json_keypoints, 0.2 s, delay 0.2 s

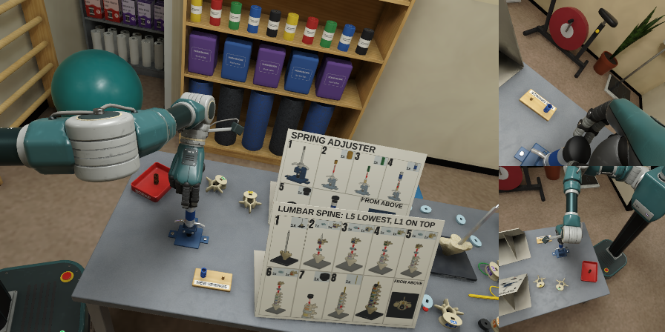R 551 -135 177, 0 0 -100, -32 -95 0, 28, tips 14 25 124, 23 68 125, 5 68 125, -10 41 57, -22 41 52. Base. Camera 426 -710 846, 31 67 -67, 95 -27 16
{"arm": {"points": [550.4, -134.9, 297.3, 558.6, -112.0, 177.4, 543.2, -157.3, 177.2], "thumb": [14.3, 25.2, 124.1], "index": [23.4, 67.8, 125.4], "middle": [5.1, 68.2, 124.7], "ring": [-10.3, 41.4, 56.6], "little": [-21.8, 41.4, 51.6]}, "base": [0.0, 0.0, 0.000]}

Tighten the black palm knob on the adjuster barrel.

{"arm": {"points": [550.9, -136.5, 294.5, 566.5, -130.0, 174.6, 535.7, -141.5, 174.5], "thumb": [21.2, 65.1, 106.1], "index": [20.7, 46.4, 118.1], "middle": [5.8, 48.6, 115.9], "ring": [-10.2, 43.3, 55.7], "little": [-21.4, 41.4, 51.5]}, "base": [0.0, 0.1, 0.000]}
